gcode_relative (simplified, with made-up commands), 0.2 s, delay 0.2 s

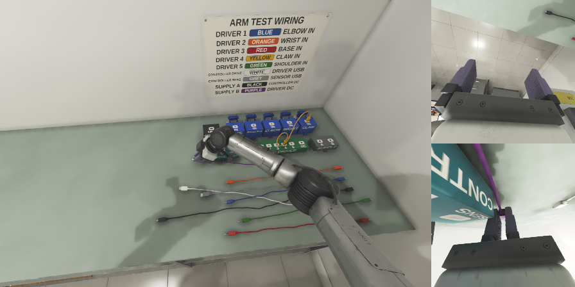R 645 -12 855, 10 57 -82, -99 17 0, 12. L 310 366 1218, 0 0 -100, 0 -100 0, 94. Base. Head -10 52. Camera 234 -13 1472, 61 -11 -79, -17 -98 0

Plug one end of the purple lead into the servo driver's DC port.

T1 G91 G1 X-25.3 Y-40.5 Z23.3 A-5.1 B-3.5 C4.8 S0.0
